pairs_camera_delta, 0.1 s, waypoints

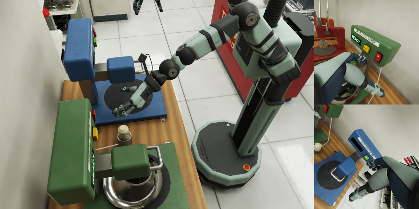R -32 -374 956, 0 64 77, -99 13 -10, 81, tips 13 -10 103, 18 89 104, 3 90 105, -11 90 102. L -129 -11 825, -85 19 50, 15 -81 56, 81, tips 13 11 103, 20 -89 104, 5 -89 105, -9 -34 56. Camera 950, 0 -64 -77

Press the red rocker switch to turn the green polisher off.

R: position x=+1 y=+0 z=-1 rotation rx=+0.0 ry=+0.0 rz=+0.0 | L: position x=-9 y=+1 z=+5 rotation rx=+1.1 ry=-2.1 rz=-0.5 thumb thumb_x=+0 thumb_y=+0 thumb_z=+0 index index_x=+0 index_y=+0 index_z=+0 middle middle_x=+0 middle_y=+0 middle_z=+0 ring ring_x=+0 ring_y=+0 ring_z=+0
